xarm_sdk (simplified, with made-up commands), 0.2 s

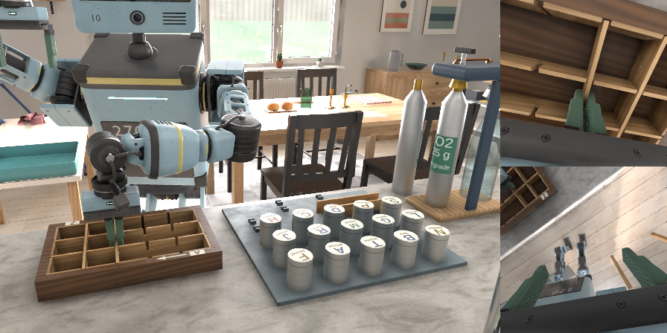R 345 -198 390, 0 0 -100, 0 -100 0, 110. L 558 50 36, 0 0 -100, 34 -94 0, 4. Base. Camera 1319 355 505, -94 -2 -35, -3 100 1
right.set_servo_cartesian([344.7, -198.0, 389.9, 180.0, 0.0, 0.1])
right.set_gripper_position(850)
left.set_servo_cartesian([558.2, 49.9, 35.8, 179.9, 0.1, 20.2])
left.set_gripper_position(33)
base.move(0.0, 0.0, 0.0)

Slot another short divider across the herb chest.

right.set_servo_cartesian([344.6, -197.9, 390.1, 180.0, 0.0, 0.1])
left.set_servo_cartesian([557.6, 49.8, 34.1, 179.9, 0.0, 20.1])
left.set_gripper_position(1)
